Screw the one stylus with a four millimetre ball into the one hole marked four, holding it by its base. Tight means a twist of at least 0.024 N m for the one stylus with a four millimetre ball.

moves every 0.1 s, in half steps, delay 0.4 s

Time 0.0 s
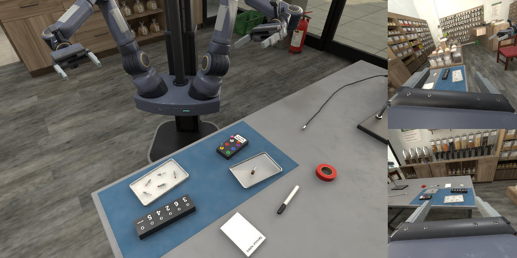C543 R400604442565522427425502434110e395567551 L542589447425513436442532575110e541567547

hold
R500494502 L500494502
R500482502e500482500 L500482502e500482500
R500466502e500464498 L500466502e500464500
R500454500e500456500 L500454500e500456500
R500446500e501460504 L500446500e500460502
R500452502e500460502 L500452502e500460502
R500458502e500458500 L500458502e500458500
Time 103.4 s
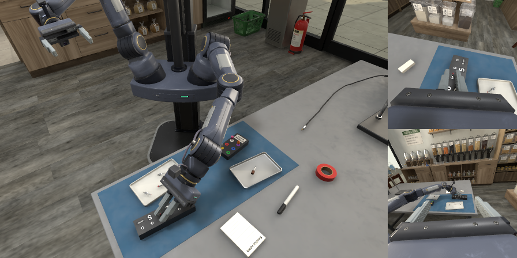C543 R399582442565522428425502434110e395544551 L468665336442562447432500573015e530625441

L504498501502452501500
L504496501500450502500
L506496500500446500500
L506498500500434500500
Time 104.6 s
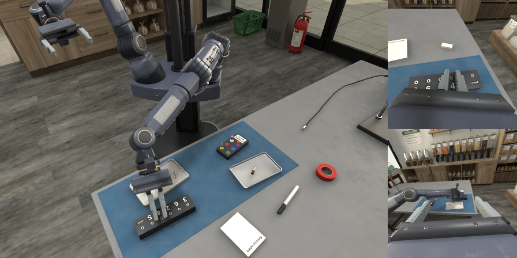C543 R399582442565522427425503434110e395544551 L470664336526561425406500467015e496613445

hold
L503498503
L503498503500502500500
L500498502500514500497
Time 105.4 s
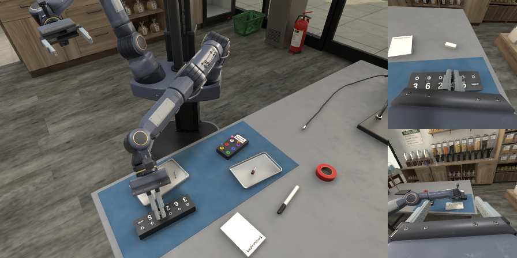C543 R399582442565522427425503434110e395544551 L470665336530561427407500462005e492616446

L499500504500562500500
L499500504500554498500
L497500505500550498500
L499500504500548500500
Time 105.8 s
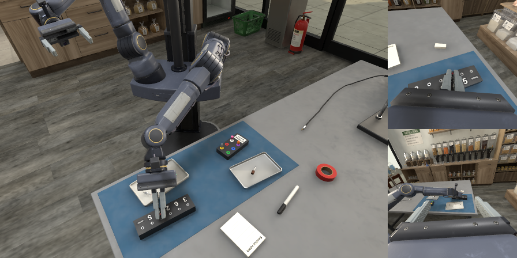C543 R399582442565522428425502433110e395544551 L469665336503561421400500497005e510604443

L499498504500546500500
L499498502500546500500
L500498502500544500500
L500498502498540500500
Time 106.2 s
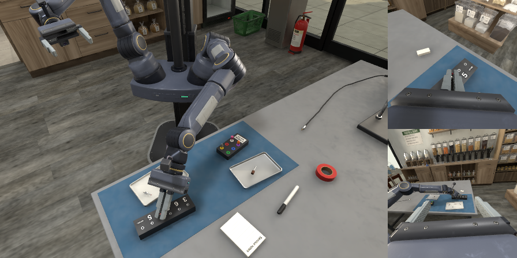C543 R399582442565522428425502434110e395544551 L468665336469561427408500539005e528608442

L500498502498536500500
L501498504498524500500
hold
hold
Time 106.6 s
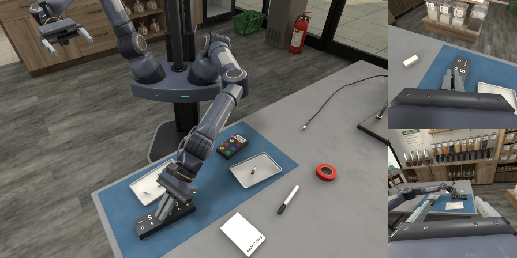C543 R400582442565522428425502434110e395544551 L468665337446562443427500569005e532623441

hold
L503500503500500500510
L503500503500500500509
hold
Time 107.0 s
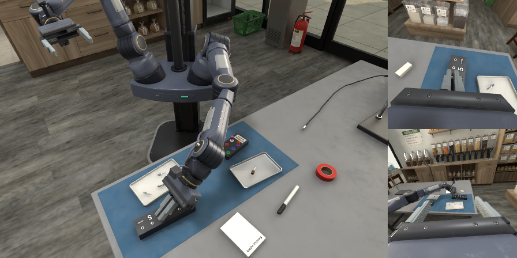C543 R399582442565522428425502434110e395544551 L468665337436561453441500581006e523627441

hold
hold
hold
L500496502500498500500
L502496500500484500500
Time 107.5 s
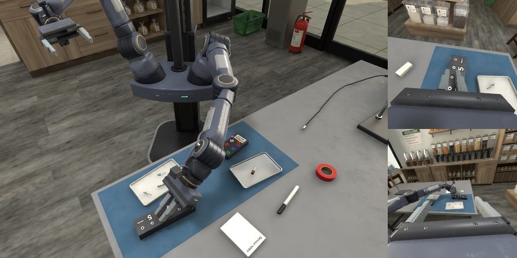C543 R399582442565522427425502434110e395544551 L468665337436561453441500581016e523627441

L502498500500468498500
L502498501500460500500
L500498502500458500500
L502500501500456500500
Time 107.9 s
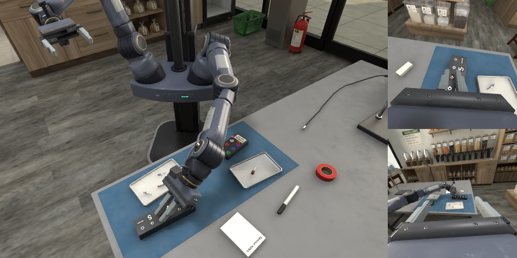C543 R399582442565522427425502434110e395544551 L468665337437561452439500579015e524627441

L503498503500456502500
L505498503500454502500
L504498501500452500500
L502498500500450500500
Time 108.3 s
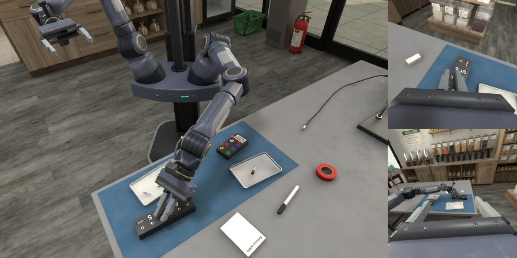C543 R399582442565522427425502434110e395544551 L468665336455562436418501558015e533620442

L504496499500444502500
L506498500500432502500
L507496502500426500500
L503496503500436500500
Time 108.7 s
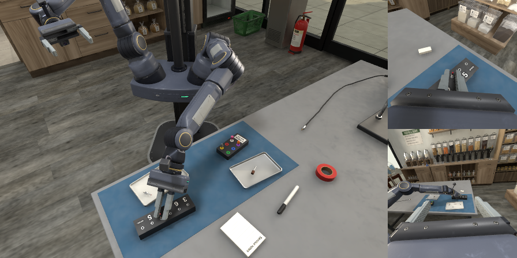C543 R399582442565522427425502434110e395544551 L469665336479562424404501527015e525606443

L503500505500450500494
L504502507500472500500
L502502508500490500500
L505500505500498500496
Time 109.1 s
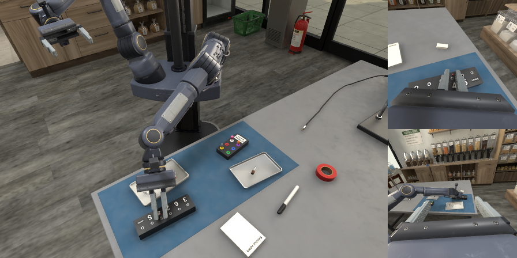C543 R399582442565522427425502434110e395544551 L470664336517561423402500479015e505607444

L503500503500500500497
hold
hold
L500500502500516500497
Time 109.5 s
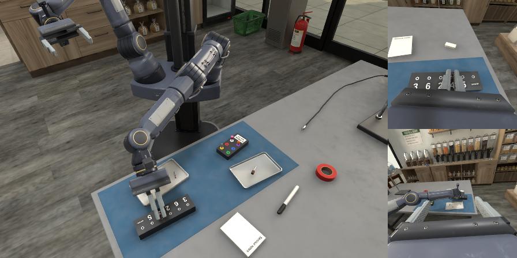C543 R399582442565522427425502434110e395544551 L470665336530561427407500462006e492617446

L500500500500534500500
L500500500502550501500
L498502500502566500500
L499502502500572500500
L499502502500560500500
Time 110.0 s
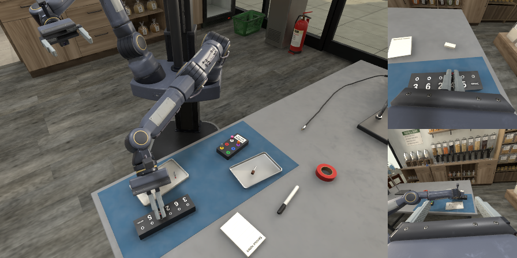C543 R399582442565522427425503434110e395544551 L470665336527561425406500466005e495613445

L499502504502550500500
L499502504500548498500
L499500504500548498500
L499500502500546500500
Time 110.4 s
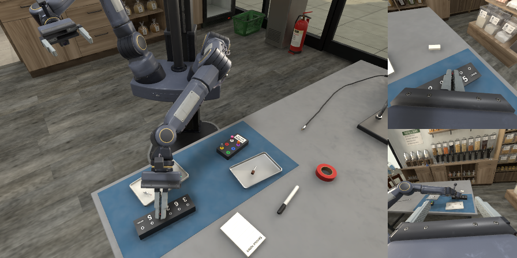C543 R399582442565522428425502433110e395544551 L469665336490561422401500512005e517603443

L499500502500544500500
L499498502498544500500
L500498502498542500500
L500500502498536500510
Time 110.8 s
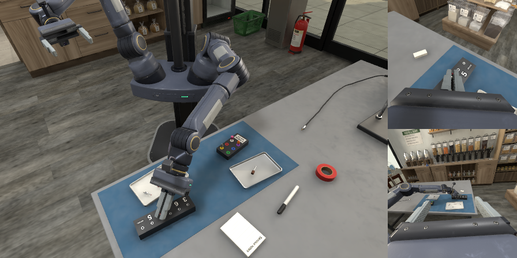C543 R399582442565522428425502433110e395544551 L468665336463562431412500548005e531612442

L501500504498524500500
hold
hold
L502498501500498500500
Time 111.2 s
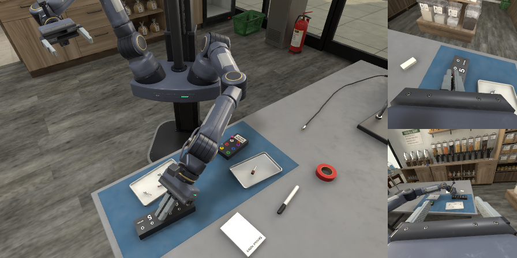C543 R400582442565522428425502434110e395544551 L468665337442562447432500574005e530625441

L502496500500484500500
L502496500500468498500
L502498501500460500500
L500498502500458500500
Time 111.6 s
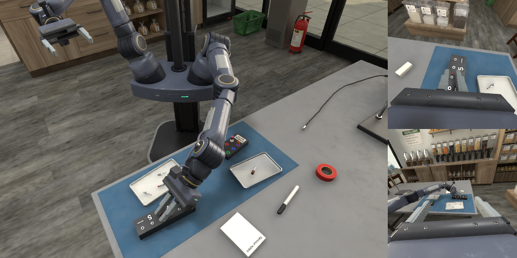C543 R400582442565522428425502434110e395544551 L468665337436561453441500581015e524627441

L502500501500456500500
L502498501500454502500
L504498501500454502500
L504498501500452500500
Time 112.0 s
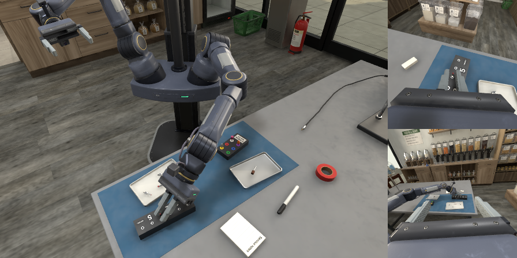C543 R400582442565522427425502434110e395544551 L468665337447562442426500567015e533623442

L502498501500450500500
L504496501500444502500
L506498500500430502500
L506498500500426500500
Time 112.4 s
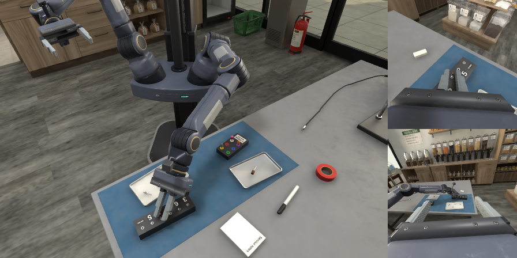C543 R399582442565522427425502434110e395544551 L469665336469562428408500540015e529609442

L503498503500438500500
L503500505500452500494
L506500507500472500500
L504502507500490500494
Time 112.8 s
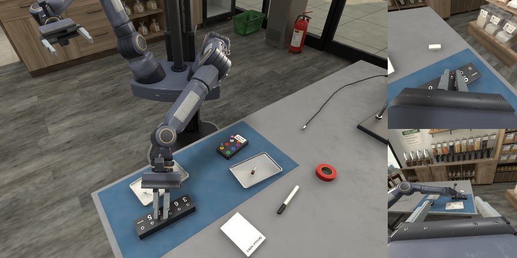C543 R400582442565522427425502434110e395544551 L470665336502562421400500498015e511604443

hold
L501502504500500500496
hold
L502500501500502500497
